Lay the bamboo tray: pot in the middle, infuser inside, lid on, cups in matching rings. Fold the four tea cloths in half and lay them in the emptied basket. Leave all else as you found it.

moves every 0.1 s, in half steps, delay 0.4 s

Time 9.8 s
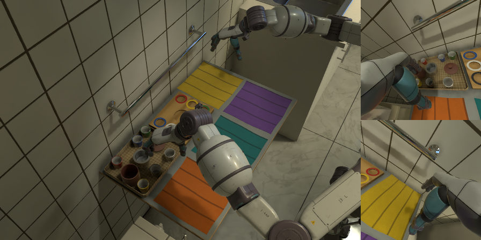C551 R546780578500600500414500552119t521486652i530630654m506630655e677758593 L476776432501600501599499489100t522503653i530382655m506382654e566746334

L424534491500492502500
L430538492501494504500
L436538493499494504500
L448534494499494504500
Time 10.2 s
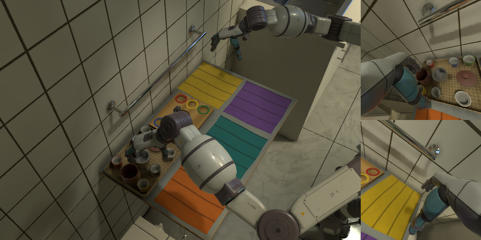C551 R546781578500600500414500552119t521486652i530630654m506630655e677758593 L459782430501600500600499500100t522503653i530382655m506382654e562750345

L461528496500494502500e492502526
L473520498
L482510499
L492506499
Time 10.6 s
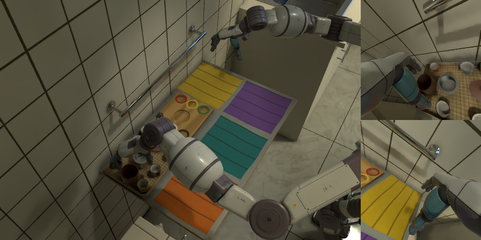C551 R546780578500600500414500552119t521486652i530630654m506630655e677758593 L444790428501600500600499505100t522503653i530382655m506382654e558753355

hold
hold
L500506498
L500514498
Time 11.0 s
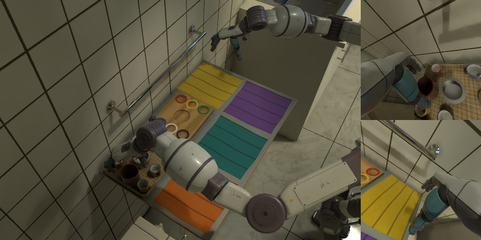C551 R546781578500600500414500552119t521486652i530630654m506630655e677758593 L439794428501600500600499507100t522503653i530382655m506382654e556753359

L500524498500498502500
L498532500
L498534500
L500532498
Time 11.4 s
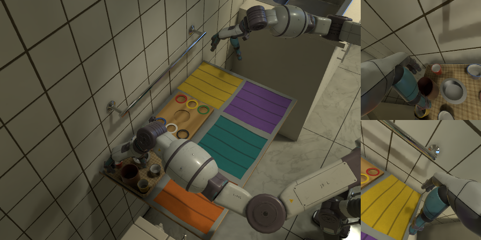C551 R547780578500600500414500552119t521486652i530630654m506630655e677758593 L439795427500600500600500507100t522503653i530382655m506382654e556753359

L500528498498500500500
L500522498
L500514500
L500510498
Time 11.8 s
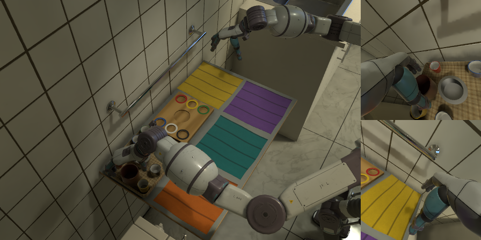C551 R546781578500600500414500552119t521486652i530630654m506630655e677758593 L438801427500600500600500508100t522503653i530382655m506382654e557756360

hold
hold
Lt500497500i500501500m500502500
L500500500t500494500i500504500m500505500
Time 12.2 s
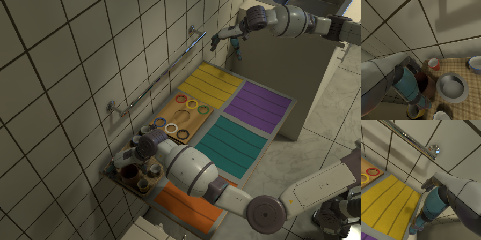C551 R546780578500600500414500552119t521486652i530630654m506630655e677758593 L438805427499600500600501508100t522503653i530382655m506382654e558758360

Lt500494500
Lt499494500i500504500m500505500
Lt499494500i500504500m500505500
Lt500494500i500504500m500505500
Lt500495500i500504500m500505500
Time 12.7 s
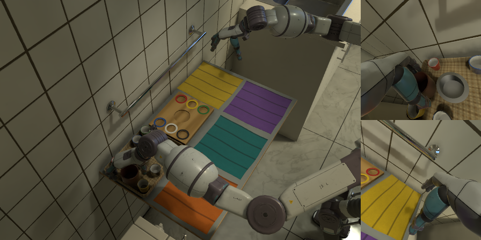C551 R546780578500600500414500552119t521486652i530630654m506630655e677758593 L438806427499600499600501508093t522499653i530385655m506385654e558758360

Lt500495500i500504500m500505500
Lt500495500i500504500m500505500
Lt500500501i500504500m500505500
Lt500501500i500504500m500505500
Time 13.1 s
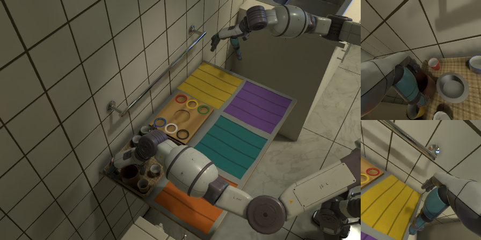C551 R546780578500600500414500552119t521486652i530630654m506630655e677758593 L438806427499600499600501508081t521492653i530390655m506391654e558758360

Li500504500m500505500
Lt500501500i500504500m500505500
Lt500501500i500504500m500505500
Li500505500m500499500
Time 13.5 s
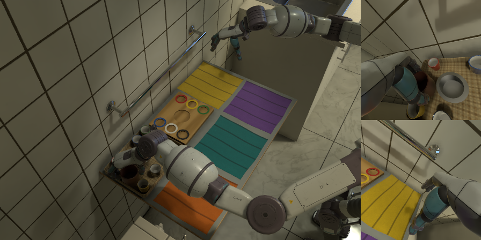C551 R547780578500600500414500552119t521486652i530630654m506630655e677758593 L438806427499600500600501508073t521489653i530394655m506397654e558758360

Li500505500m500498500
Li501500500m500501500
Lt500493500i500502500m500504500
Lt501487500i500505499m500506499
Lt501484499i500509499m500505499
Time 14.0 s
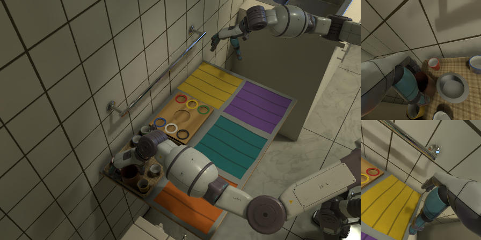C551 R546780578500600500414500552119t521486652i530630654m506630655e677758593 L438806427499600499600501508070t521491653i530400655m506401655e558758360

hold
Lt501485499i500510499m500506499
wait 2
L500486500
L500468500
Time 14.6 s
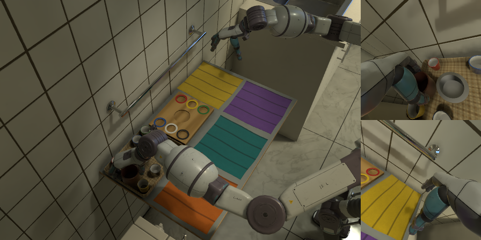C551 R546780578500600500414500552119t521486652i530630654m506630655e677758593 L438806427499600499600501508066t522489653i530401655m506403654e558758360

L500446500
L500430502e491472493
L505422507e489468496
L513426518e490474499
L526450541500508500500
L537476557500514500500
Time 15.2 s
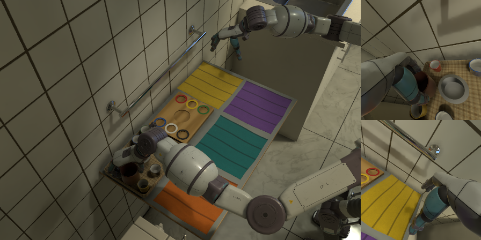C551 R546781578500600500414500552119t521486652i530630654m506630655e677758593 L438800427499600499600501508066t522489653i530401655m506403654e557756360

L542492566500516500500
L545498568500514498500
L547500570500514498500
L545500570500514500500e498506514
